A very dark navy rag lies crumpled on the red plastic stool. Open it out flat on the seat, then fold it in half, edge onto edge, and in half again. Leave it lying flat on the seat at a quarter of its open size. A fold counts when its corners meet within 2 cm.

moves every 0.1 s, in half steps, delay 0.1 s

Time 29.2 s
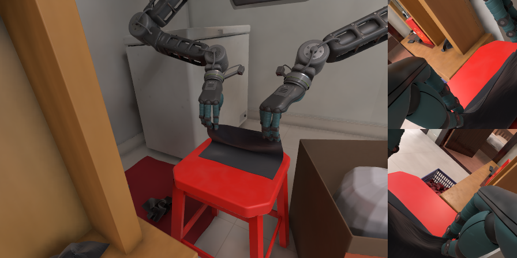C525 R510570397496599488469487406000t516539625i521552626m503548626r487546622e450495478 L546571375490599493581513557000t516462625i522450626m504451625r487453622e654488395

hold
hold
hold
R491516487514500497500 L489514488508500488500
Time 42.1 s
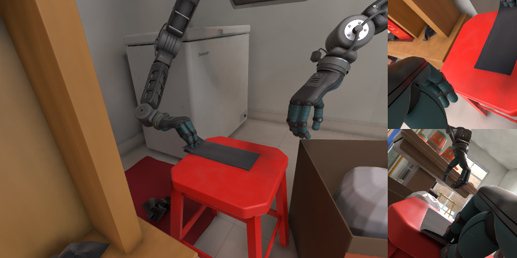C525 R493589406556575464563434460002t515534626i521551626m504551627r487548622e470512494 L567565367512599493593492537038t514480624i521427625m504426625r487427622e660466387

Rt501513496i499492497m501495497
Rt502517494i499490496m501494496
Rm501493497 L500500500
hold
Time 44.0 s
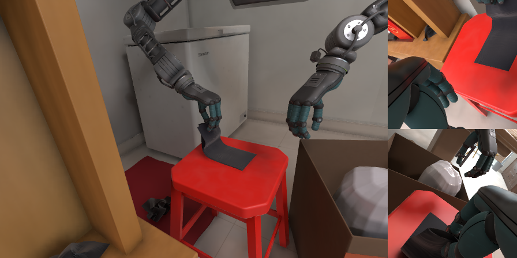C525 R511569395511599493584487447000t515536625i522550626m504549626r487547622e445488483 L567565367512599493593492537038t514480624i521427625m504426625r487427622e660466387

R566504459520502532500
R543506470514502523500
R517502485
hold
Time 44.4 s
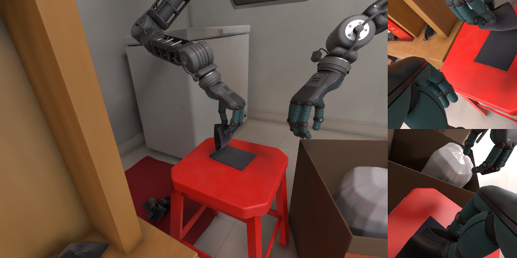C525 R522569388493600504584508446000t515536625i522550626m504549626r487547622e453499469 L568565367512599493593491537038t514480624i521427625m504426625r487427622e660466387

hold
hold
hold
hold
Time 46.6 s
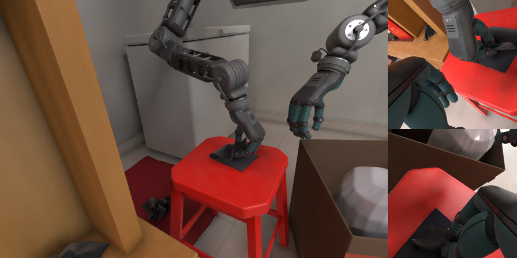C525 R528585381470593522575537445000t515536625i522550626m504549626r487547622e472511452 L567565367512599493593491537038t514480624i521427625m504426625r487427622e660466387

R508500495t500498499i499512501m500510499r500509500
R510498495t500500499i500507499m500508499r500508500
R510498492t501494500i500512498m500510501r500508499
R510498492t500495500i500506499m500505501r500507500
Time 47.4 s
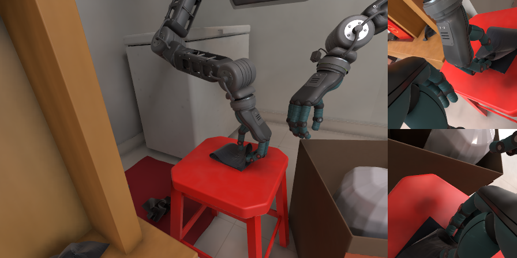C525 R532584378470593522575537445022t515529624i521566625m504565625r487566621e475512450 L567565367512599493593492537038t514480624i521427625m504426625r487427622e660466387

R504452498495500492500t500494500i500505500m500506500r500506500
R496416502488500485500t500495500i500505500m500505500
R481398511485500479500t500496500r500504500
R465400521484500478500t500497500i500502500m500502500
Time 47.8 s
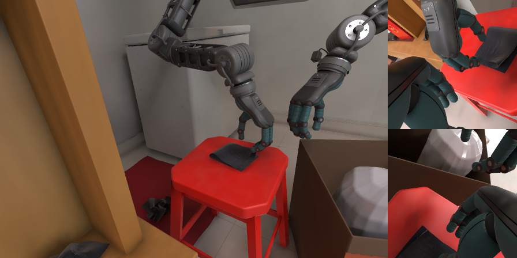C525 R533572378477596517577529443035t515522624i521572625m504572625r487572621e472510451 L567565367512599493593492537038t514480624i521427625m504426625r487427622e660466387

R450410534482500476500
R446422539484500478500
R462452530489500484500
R485480512
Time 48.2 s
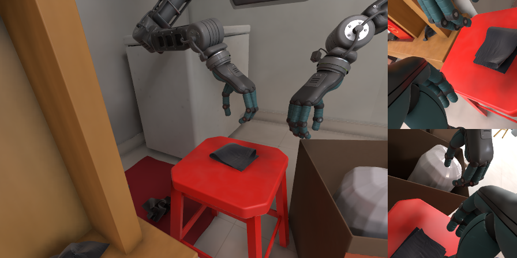C525 R524555384492600506580510441038t515520624i521573625m504573625r487574621e456501464 L567565367512599493593492537038t514480624i521427625m504426625r487427622e660466387

hold
hold
R500502500
hold
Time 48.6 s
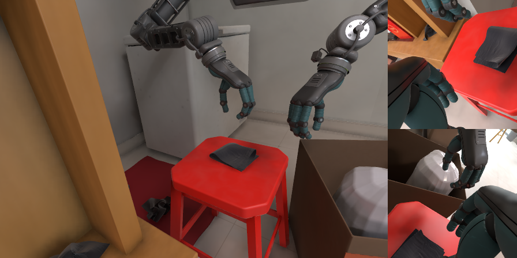C525 R524554384494600505580508441038t515520624i521573625m504573625r487574621e453499467 L567565367512599493593491537038t514480624i521427625m504426625r487427622e660466387

hold
R497502501
R497502501
R496502502
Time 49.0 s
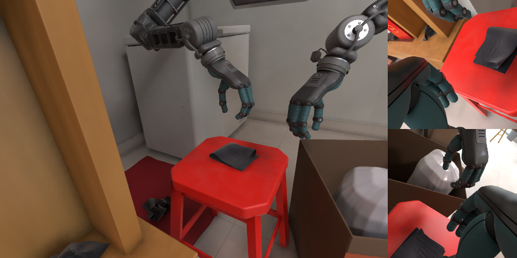C525 R524554385494600505580508441038t515520624i521573625m504573625r487574621e453499467 L567565367512599493593492537038t514480624i521427625m504426625r487427622e660466387

hold
hold
hold
R504536505493498507500
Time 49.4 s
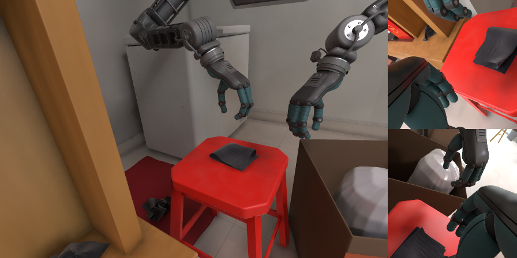C525 R523555385494600505580508441038t515520624i521573625m504573625r487574621e453498467 L567565367512599493593492537038t514480624i521427625m504426625r487427622e660466387

R510574511485496512500
R515598517481496514500
R515594514481496514500
R512590508485496512500
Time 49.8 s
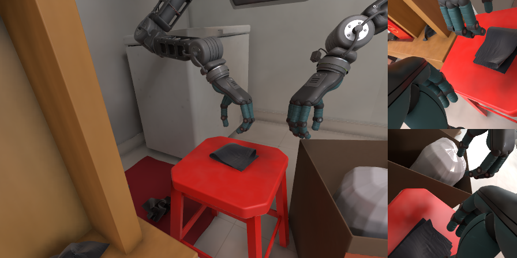C525 R525569386486599495581509442038t515520624i521573625m504573625r487574621e456502470 L567565367512599493593491537038t514480624i521427625m504426625r487427622e660466387

R509580504487498509500
R508562498492498505500
R508542498
R509530494
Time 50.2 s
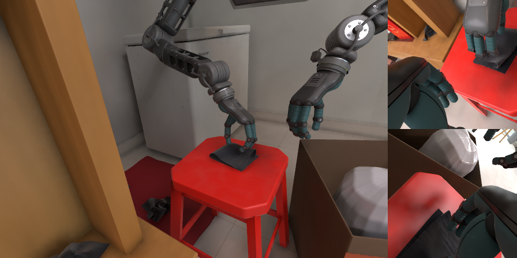C525 R527583387481598488581509443038t515520624i521573625m504573625r487574621e462508473 L567565367512599493593491537038t514480624i521427625m504426625r487427622e660466387

R510524492
R507514493
R504502498
R498476499
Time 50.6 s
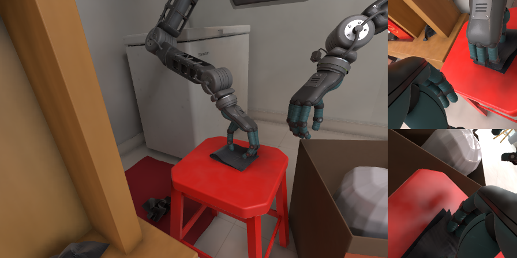C525 R528587385481597488582508443038t515520624i521573625m504573625r487574621e465510471 L567565367512599493593491537038t514480624i521427625m504426625r487427622e660466387

R497448498
R494428491501502498500
R490422489504502498500
R483418482508502495500
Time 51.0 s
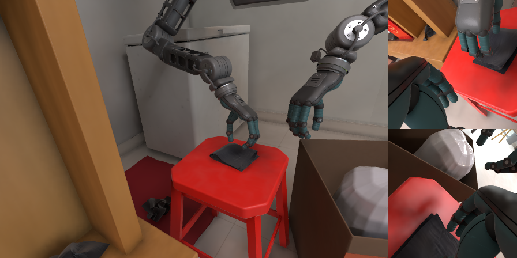C525 R527577385482598489581508442038t515520624i521573625m504573625r487574621e462508471 L567565367512599493593492537038t514480624i521427625m504426625r487427622e660466387

R476418478512502493500
R471418472514504490500
R471426472514504490500
R481452481510502492500
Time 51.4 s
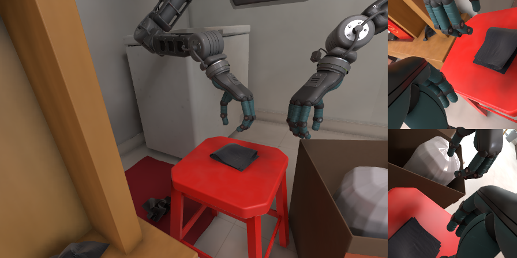C525 R523561380487599496580509441038t515520624i521573625m504573625r487574621e456502467 L567565367512599493593492537038t514480624i521427625m504426625r487427622e660466387

R493482493
hold
hold
hold
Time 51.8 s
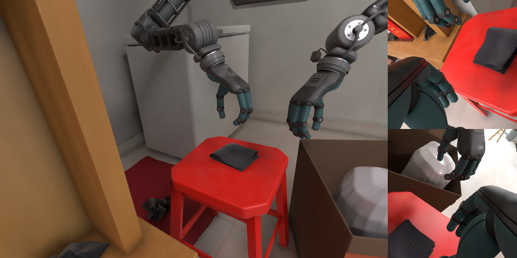C525 R521556379489599500580509441038t515520624i521573625m504573625r487574621e455500464 L567565367512599493593491537038t514480624i521427625m504426625r487427622e660466387

hold
hold
R503500499
R504500498
hold
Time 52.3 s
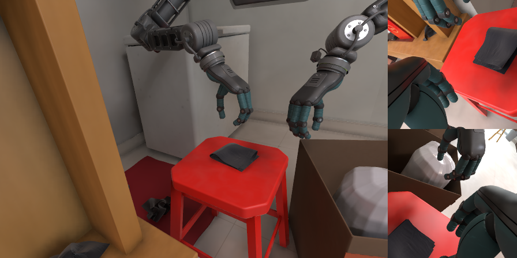C525 R521557379489599500580509441038t515520624i521573625m504573625r487574621e455500464 L567565367512599493593492537038t514480624i521427625m504426625r487427622e660466387

hold
hold
R477518521500504500500
R455538540501510498500
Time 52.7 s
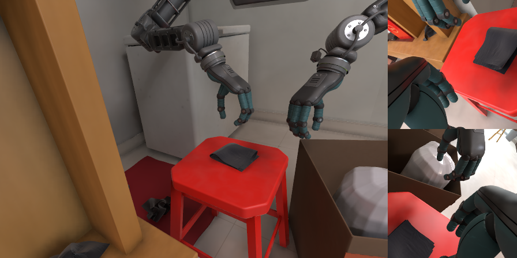C525 R522556379489599500580509441038t515520624i521573625m504573625r487574621e455500464 L567565367512599493593492537038t514480624i521427625m504426625r487427622e660466387

R442554553503512499500
R447558549503510499500
R458564540500508500500
R469568530
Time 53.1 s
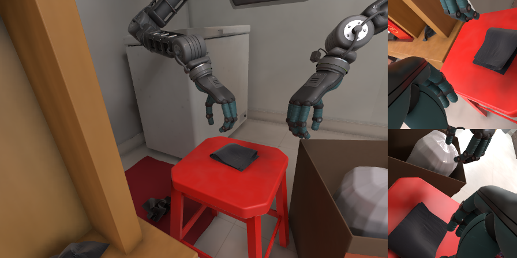C525 R512566387490599502576509436038t515520624i521573625m504573625r487574621e450496473 L567565368512599493593492537038t514480624i521427625m504426625r487427622e660466387

R479570522500502500500
R488566516
R496552507
R503536499
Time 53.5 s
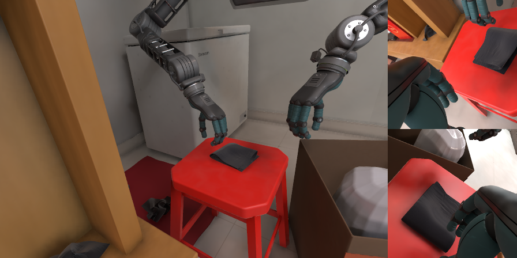C525 R507579392490599502575509434038t515520624i521573625m504573625r487574621e451496477 L567565367512599493593492537038t514480624i521427625m504426625r487427622e660466387

R507524493
R508520491
R508514491
R510504492
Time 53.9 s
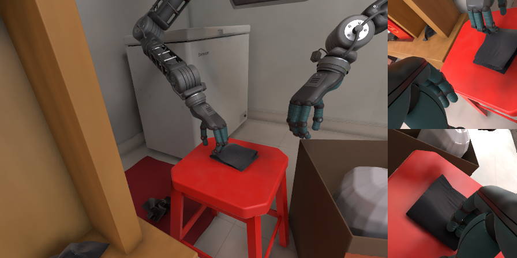C525 R508585391490599502575509434038t515520624i521573625m504573625r487574621e453500476 L567565367512599493593492537038t514480624i521427625m504426625r487427622e660466387

R507480493e503504499
R507454493
R508434491
R510424488500498500500
